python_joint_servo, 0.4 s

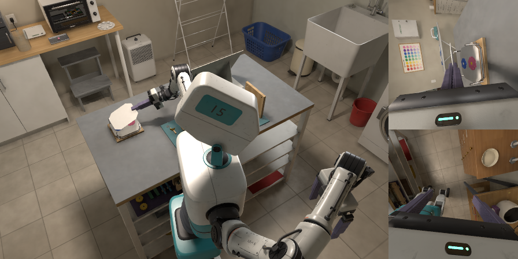R joints -16 138 46 101 140 -98 41, 359 -254 1238, 0 0 -100, 0 -100 0, 128. L joints 15 111 -108 77 -81 73 -120, -254 702 983, -95 -6 -30, 29 11 -95, 1. Torso joints 388. Base. Camera -102 -650 2132, 10 69 -72, 98 -18 -4
right.servo_j([-0.272, 2.410, 0.803, 1.756, 2.438, -1.710, 0.716])
right.gripper.move(0.128)
left.servo_j([0.258, 1.932, -1.885, 1.336, -1.415, 1.266, -2.093])
left.gripper.move(0.001)
torso.move(0.388)
base.move(0.000, 0.000, 0.000)

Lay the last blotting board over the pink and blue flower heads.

left.servo_j([0.257, 1.856, -1.936, 1.307, -1.390, 1.216, -2.056])
left.gripper.move(0.000)
